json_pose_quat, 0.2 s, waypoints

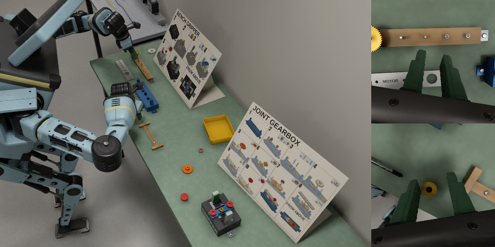R 466 -132 35, 20 23 -95, 78 -63 1, 37. L 543 216 101, 34 -2 -94, -6 -100 0, 21. Base. Camera 358 -1254 1184, 20 65 -74, 96 -29 0
{"right": {"position": [0.466, -0.132, 0.035], "rotation": [0.064, -0.892, -0.424, -0.141], "gripper": 0.037}, "left": {"position": [0.543, 0.216, 0.101], "rotation": [0.006, 0.985, -0.030, 0.172], "gripper": 0.021}, "base": [0.000, 0.000, 0.000]}

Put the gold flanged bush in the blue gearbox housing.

{"left": {"position": [0.547, 0.252, 0.094], "rotation": [-0.010, 0.982, 0.069, 0.176]}}
